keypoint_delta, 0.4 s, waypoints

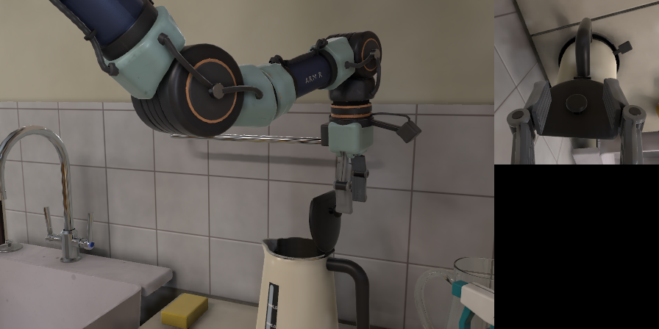R 174 170 716, 7 99 9, -57 11 -81, 52. Camera 486, 0 15 99, 100 0 0

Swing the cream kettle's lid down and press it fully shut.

R484518513490502488510498516
